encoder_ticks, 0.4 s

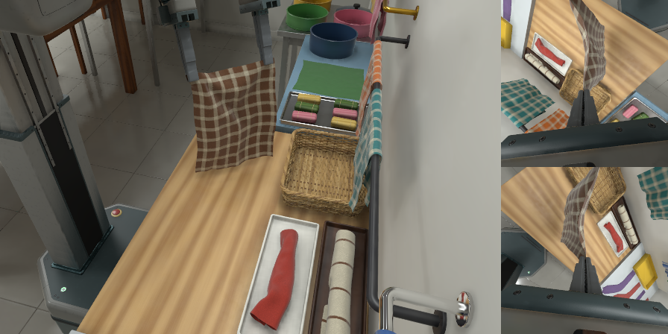R joints 99 6 -105 127 83 -97 79, 440 -32 1164, 28 -30 -91, 61 -68 41, 2. L joints 94 41 -102 119 74 -60 -55, 591 103 1165, 28 -29 -91, -61 68 -40, 2. Torso joints 927. Base. Camera 766 -798 1616, -17 73 -67, 97 25 3
3173,2114,850,3492,2992,946,2942,2,3122,2513,885,3406,2890,1361,1423,2,927,0,0,2048

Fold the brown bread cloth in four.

3134,2091,901,3460,3060,976,3097,0,3140,2476,872,3341,3028,1323,1190,0,929,0,0,2048
